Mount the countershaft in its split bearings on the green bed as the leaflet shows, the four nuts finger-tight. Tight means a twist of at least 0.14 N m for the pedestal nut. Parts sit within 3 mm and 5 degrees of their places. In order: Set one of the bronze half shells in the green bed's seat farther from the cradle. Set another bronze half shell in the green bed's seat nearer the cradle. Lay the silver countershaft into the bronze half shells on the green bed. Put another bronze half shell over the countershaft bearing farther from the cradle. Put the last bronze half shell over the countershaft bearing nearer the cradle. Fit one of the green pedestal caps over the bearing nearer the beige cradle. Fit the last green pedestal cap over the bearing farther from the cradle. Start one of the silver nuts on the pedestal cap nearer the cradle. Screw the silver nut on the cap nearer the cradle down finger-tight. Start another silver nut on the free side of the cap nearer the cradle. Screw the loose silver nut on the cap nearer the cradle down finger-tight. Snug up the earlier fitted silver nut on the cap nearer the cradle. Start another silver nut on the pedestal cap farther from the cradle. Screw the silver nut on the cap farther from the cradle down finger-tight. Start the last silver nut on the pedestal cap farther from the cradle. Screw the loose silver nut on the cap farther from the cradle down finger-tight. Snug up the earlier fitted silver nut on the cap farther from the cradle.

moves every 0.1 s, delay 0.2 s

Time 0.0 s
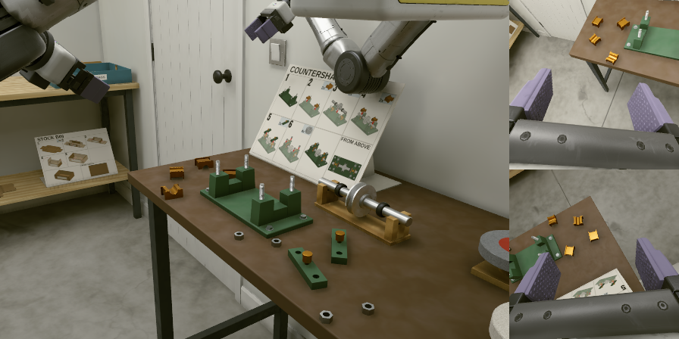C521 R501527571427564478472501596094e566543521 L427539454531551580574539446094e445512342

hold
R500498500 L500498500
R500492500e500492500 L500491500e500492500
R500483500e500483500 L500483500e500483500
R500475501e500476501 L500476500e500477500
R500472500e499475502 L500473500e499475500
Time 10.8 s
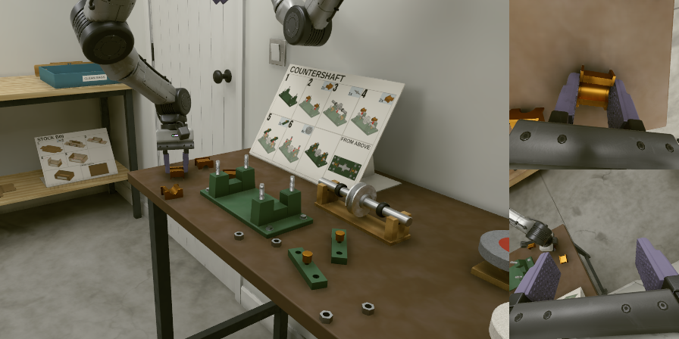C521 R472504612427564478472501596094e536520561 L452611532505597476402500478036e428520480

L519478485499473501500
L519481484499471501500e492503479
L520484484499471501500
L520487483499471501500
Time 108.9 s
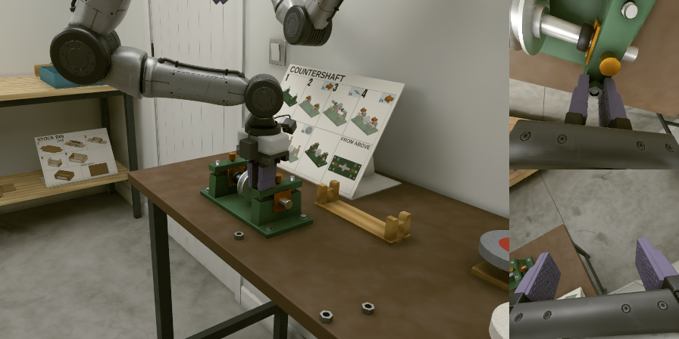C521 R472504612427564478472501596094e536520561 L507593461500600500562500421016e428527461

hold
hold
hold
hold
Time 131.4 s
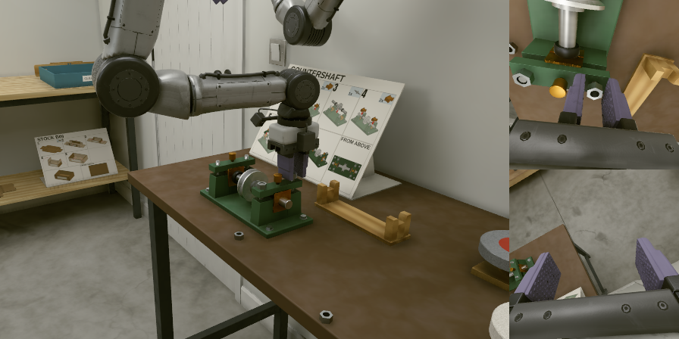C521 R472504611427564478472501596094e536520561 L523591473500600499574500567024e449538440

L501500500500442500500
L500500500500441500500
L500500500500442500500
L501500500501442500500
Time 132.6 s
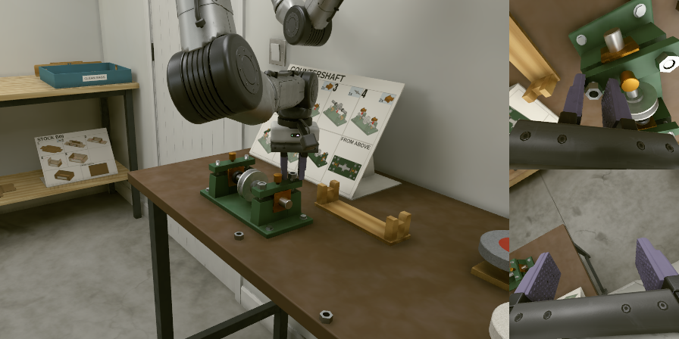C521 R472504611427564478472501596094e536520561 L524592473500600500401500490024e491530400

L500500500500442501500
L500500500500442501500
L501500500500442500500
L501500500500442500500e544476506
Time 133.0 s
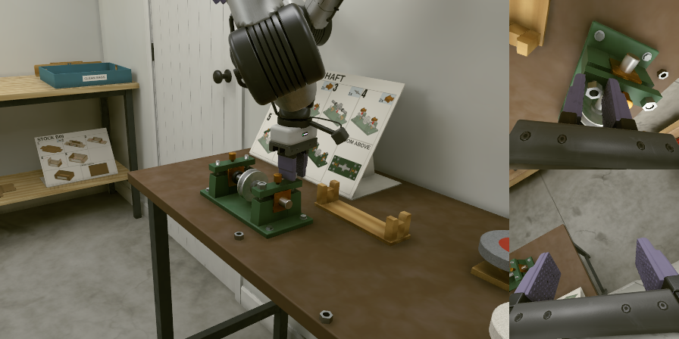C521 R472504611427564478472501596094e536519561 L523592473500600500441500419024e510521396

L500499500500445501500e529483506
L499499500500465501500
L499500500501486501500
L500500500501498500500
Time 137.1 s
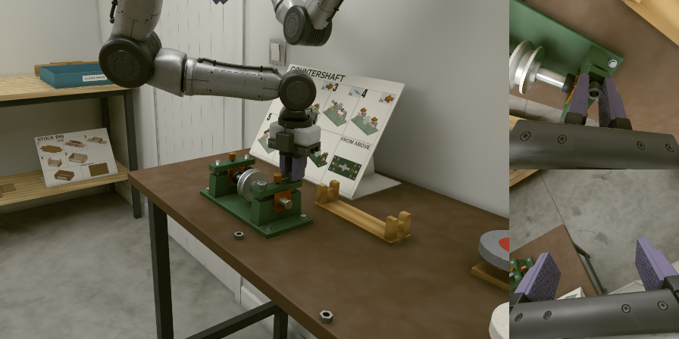C521 R472504612427564478472501596094e536520561 L524592473500600500574500433016e443530474

L500500500500535500508
L500500500500514500500
hold
hold
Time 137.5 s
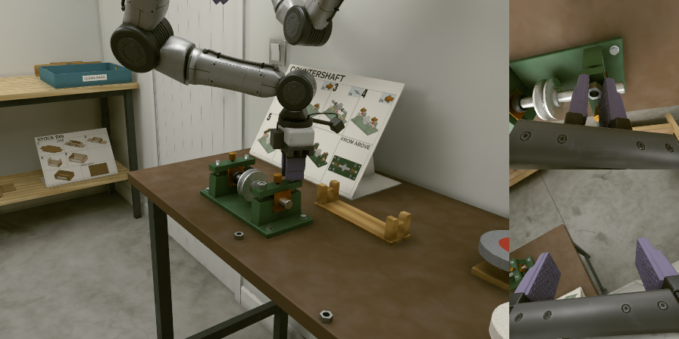C521 R472504612427564478472501596094e536520561 L524592473500600500521500402016e446525487

hold
hold
hold
L501499500500476500500
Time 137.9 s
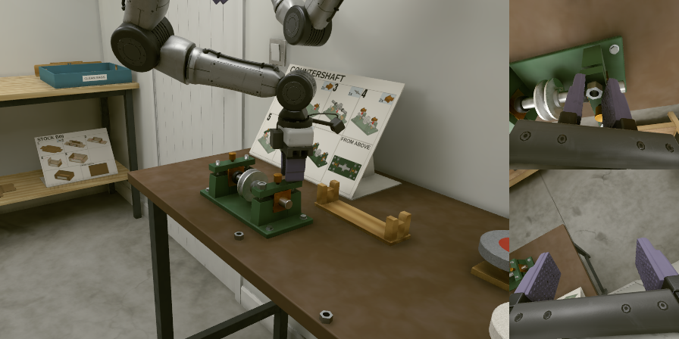C521 R472504611427564478472501596094e536520561 L523592473500600500520500402024e446524488

L501499500500453500500
L500500498500442500500
L500501500501442500500e495518447
L500501501501441500500
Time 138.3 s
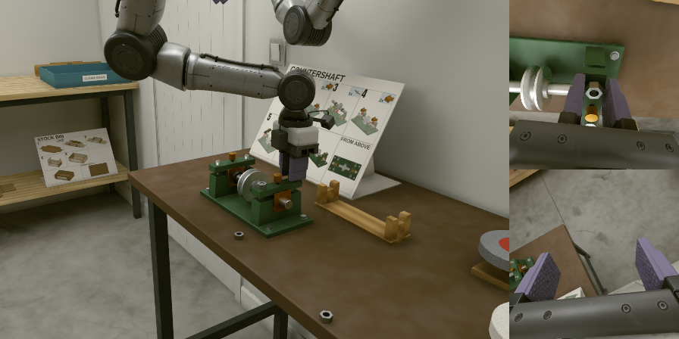C521 R472504611427564478472501596094e536520561 L524592473500600500559500419024e444528480

L500500500500441500500
L500500500500442500500
L500500500501442500500
L500500500501442500500
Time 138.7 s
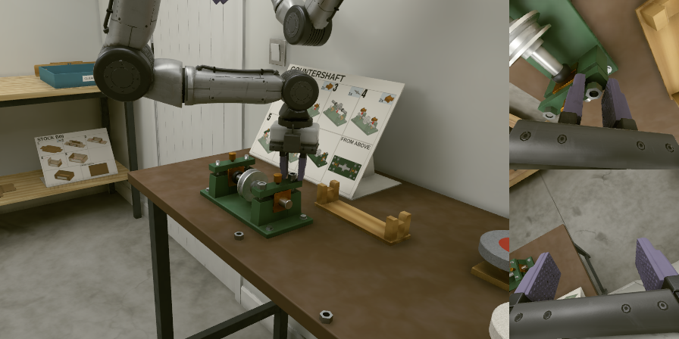C521 R472504611427564478472501596094e536519561 L524592473500600499599500490024e444534459

L500500500500442500500
L500500500500442500500
L500500500500442500500
L500500499500442501500
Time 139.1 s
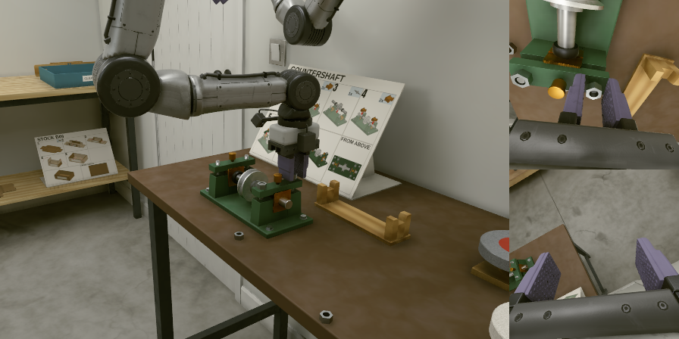C521 R472504612427564478472501596094e536519561 L524592473500600499574500567024e449538440

L500500500500442501500
L501500500501442500500
L501500500501442500500
L500500500500441500500
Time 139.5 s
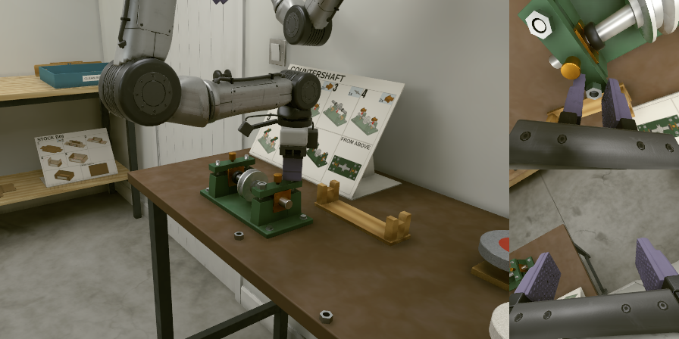C521 R472504611427564478472501596094e536519561 L524592473500600499500501600024e459538424

L500500500500442501500
L500500500500442501500
L501500500500442500500
L501499500501442500500
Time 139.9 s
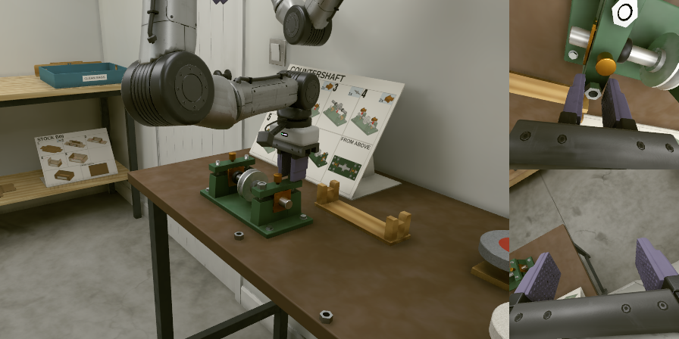C521 R472504612427564478472501596094e536519561 L523592473500600499426500567024e473536410

L500499500501442501500
L500500500500442501500
L500500501500441500500e546482487
L501500501500441500500
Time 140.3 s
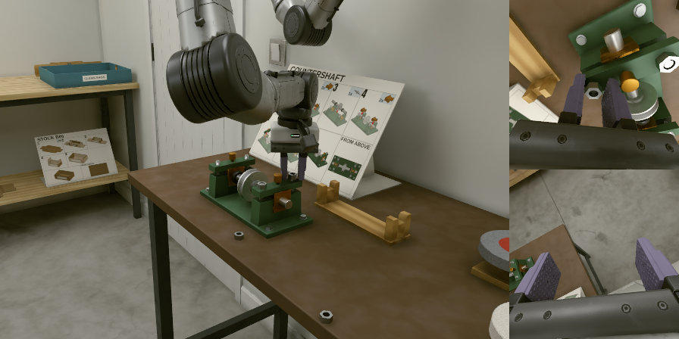C521 R472504611427564478472501596094e536519561 L524592473500600500401500490024e490530400

L500500500500442500500
L501499500500442500500
L500499500500442501500e548474503
L500499500500442501500e543476507
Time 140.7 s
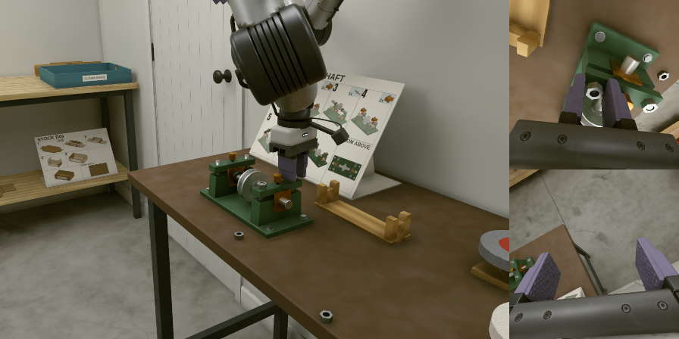C521 R472504612427564478472501596094e536520561 L524592473501600500441500419024e511521396

L500500500500446501500e530482507
L500500500500465500500
L499500500500486500500
hold
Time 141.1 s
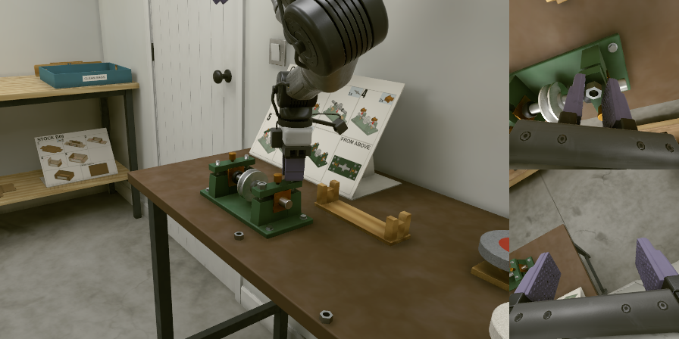C521 R472504611427564478472501596094e536520561 L524592473500600500516500401024e528512399

L500500500500501501476
hold
hold
hold
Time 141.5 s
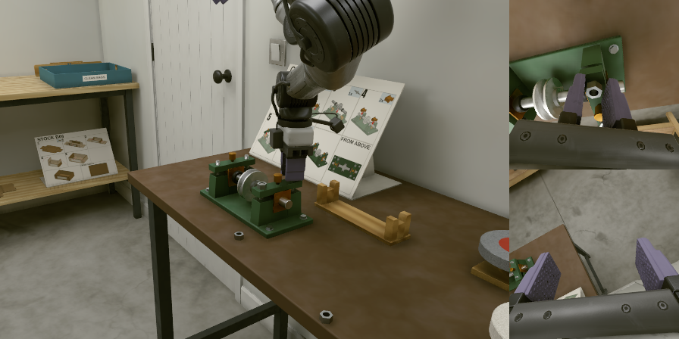C521 R472504611427564478472501596094e536520561 L523592473500600500521500402024e530511399

L501500500
hold
L501500500500504499500
L501500500500523499500e478513493
L501500500500544500500
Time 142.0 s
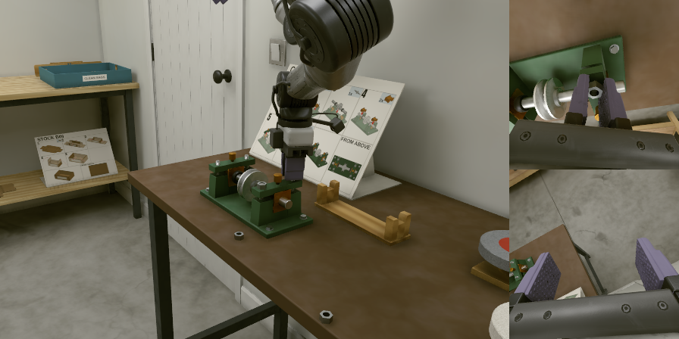C521 R472504611427564478472501596094e536520561 L523592473499600500520500402016e530511399

L501500500500556500500
L501500500500558499500e448527497
L501500500500558499500
L501500500500559500500
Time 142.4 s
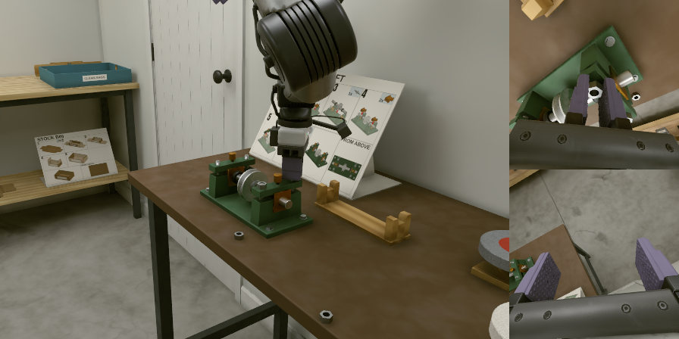C521 R472504612427564478472501596094e536520561 L523592473500600500469500405016e517518396

L501500500500559500500
L500500499500558500500e451519515
L500500499500558500500
L500500499500558500500
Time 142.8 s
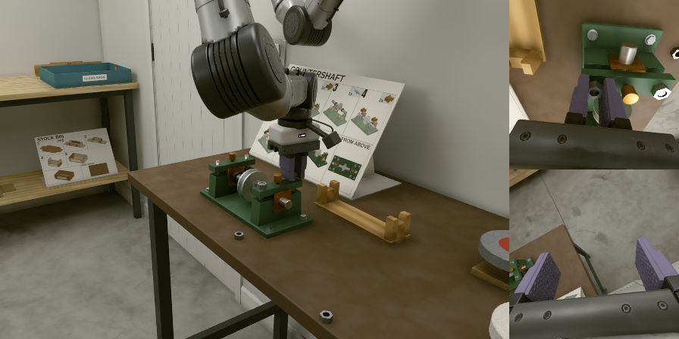C521 R472504612427564478472501596094e536520561 L524592473500600500408500460016e496528398

L500500499500558500500
L500500499500558500500
L499500499500558500500
L499500499500559500500
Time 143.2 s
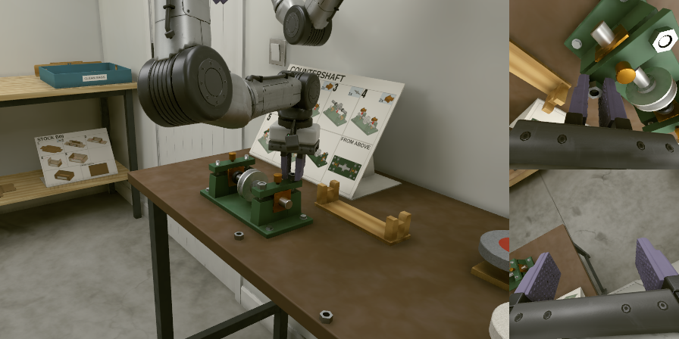C521 R472504612427564478472501596094e536520561 L524592473500600500409500541016e478534406

L499500500500559500500
L499500500500558500500e468505538
L499500500500558500500
L499500500500558501500
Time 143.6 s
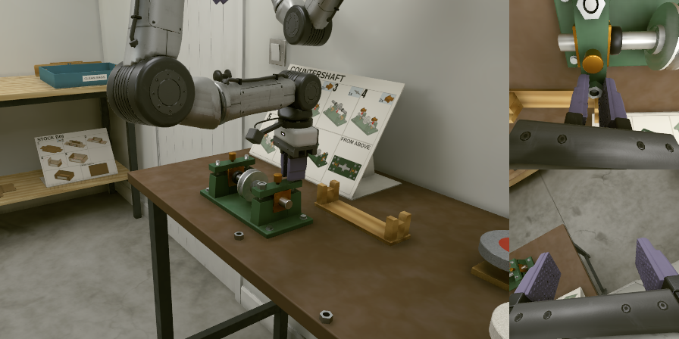C521 R472504612427564478472501596094e536520561 L524592473500600500470500595016e463538418

L499500500500558501500
L499500501500558500500
L499500501500558500500
L499500501500559500500
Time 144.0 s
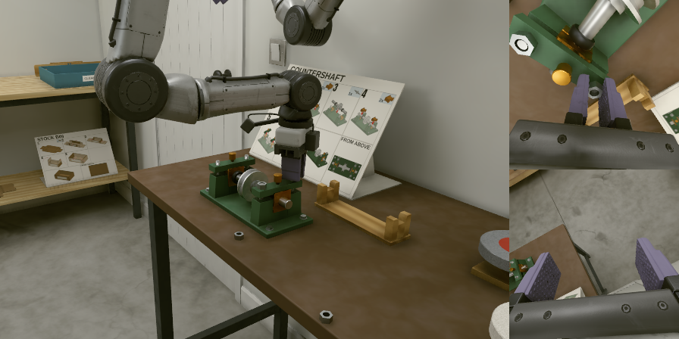C521 R472504612427564478472501596094e536520561 L524592473500600500550500587016e452538435

L499500501500559500500
L500500501500558500500
L500500501500558500500
L500500501500558500500
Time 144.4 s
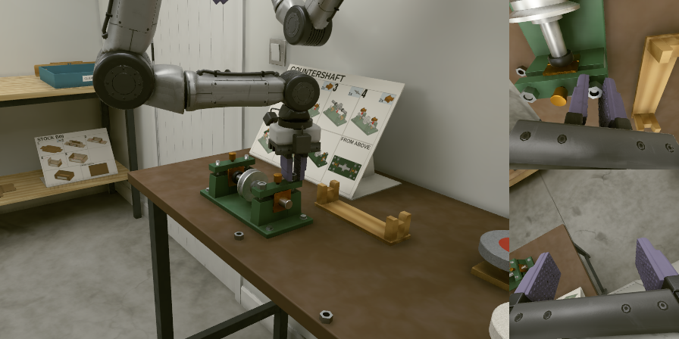C521 R472504612427564478472501596094e536520561 L524592473500600500598500520016e445536453

L500500501500558500500e501485547
L500500501500559500500e504488536
L501500501500559500500
L501500501500555500510
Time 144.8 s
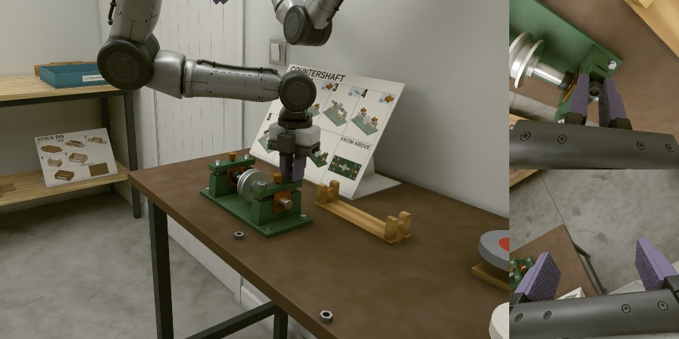C521 R472504612427564478472501596094e536520561 L523592473500600500581500441016e443530473

L501500501500535500508
hold
hold
hold
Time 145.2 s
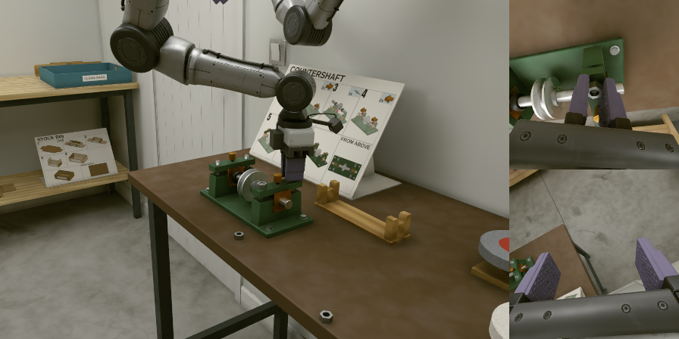C521 R472504612427564478472501596094e536520561 L523592473499600500522500402019e446524488

hold
hold
hold
hold
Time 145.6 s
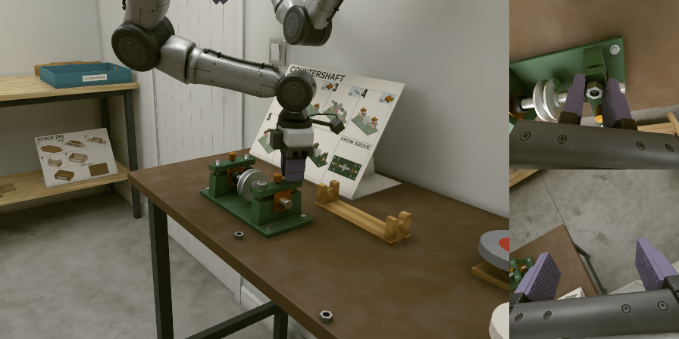C521 R472504611427564478472501596094e536520561 L524592473500600500521500402024e446524488

hold
L500500500500477500500e493510477
L500500500500454500500
L499500498500442500500
L500500500501441500500
L500500500501442500500
